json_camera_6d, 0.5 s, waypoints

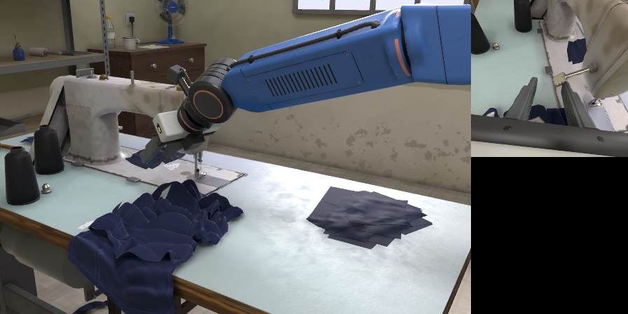R -166 -6 1032, -51 39 76, 76 -21 62, 46. Camera 1165, 0 -95 -31
{"arm": {"position": [-0.166, -0.006, 1.032], "rotation": [-0.397, -0.898, 0.190, 0.760, -0.206, 0.616], "gripper": 0.046}}

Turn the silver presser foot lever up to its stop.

{"arm": {"position": [-0.172, -0.034, 1.014], "rotation": [-0.398, -0.898, 0.188, 0.758, -0.206, 0.620], "gripper": 0.046}}
